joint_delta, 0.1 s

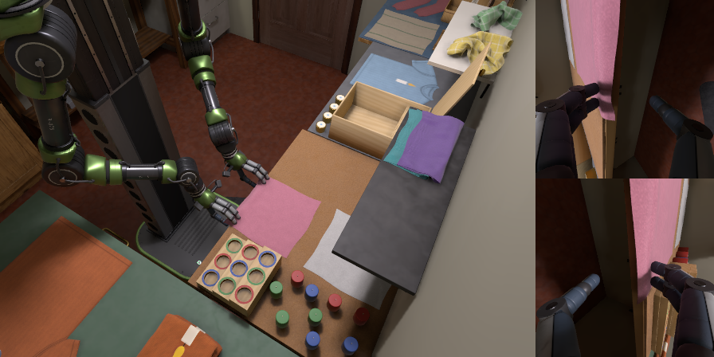R joints -45 -24 96 -14 -61 51, 361 -99 796, 84 0 -55, 55 0 84, 70, tips 0 -44 146, 12 43 147, -12 43 147. L joints -40 -27 97 -12 -57 46, 360 93 797, 84 0 -55, -55 0 -84, 69, tips 0 44 145, 12 -42 147, -12 -43 147. Torso joints 737. Base. Camera 807 -569 1909, -31 50 -81, 86 52 -1

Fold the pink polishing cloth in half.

R498498500504496501485t500501500i500491500m500486499 L498497500502498501485t500499500i500508499m500510499 B500500500
